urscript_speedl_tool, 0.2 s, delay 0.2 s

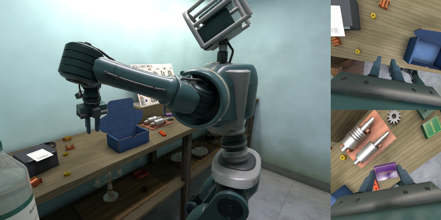R 29 341 1145, -5 98 18, 95 -1 32, 59. L -312 298 744, -12 98 13, 72 0 70, 26. Base. Camera 449, 0 27 96, 100 0 0

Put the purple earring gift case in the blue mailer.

speedl(in_tool([-0.117, -0.197, -0.043, 0.11, -0.01, -0.48]), a=5) # right
rq_move(125) # right
speedl(in_tool([0.000, 0.000, 0.000, 0.00, 0.00, 0.00]), a=5) # left
rq_move(195) # left
set_base([0.000, 0.000, 0.00])
